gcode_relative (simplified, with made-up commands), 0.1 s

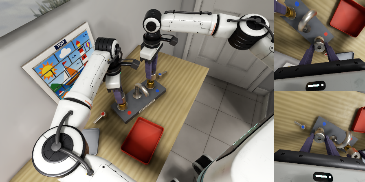R 572 -20 127, 0 0 -100, -48 88 0, 46. L 545 172 121, 1 0 -100, -88 48 -1, 46. Base. Camera 174 281 660, 52 -28 -81, -54 -84 -6

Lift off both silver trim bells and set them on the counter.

T1 G91 G1 X-10.8 Y-8.5 Z4.5 A0.0 B-0.1 C-6.4 S35.8
T2 G91 G1 X-5.4 Y8.0 Z6.6 A0.0 B0.0 C-3.5 S36.1
